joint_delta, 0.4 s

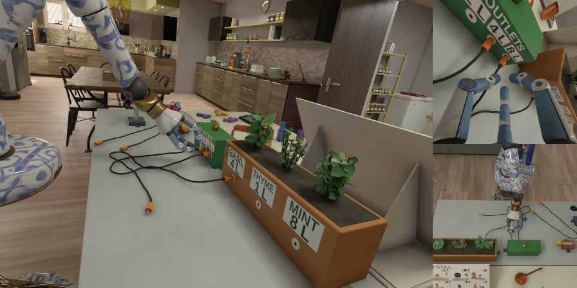R joints 3 31 22 122 49 -29 20, 617 93 85, 74 -4 -67, 29 -89 37, 19, tips 0 -17 146, 15 9 147, -15 8 146. Torso joints 486. Base. Camera 487 -693 376, 24 91 -33, 97 -22 11

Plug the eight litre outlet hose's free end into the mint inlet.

R417489475506810327478501t500500500i500500500m500500500 B500500500
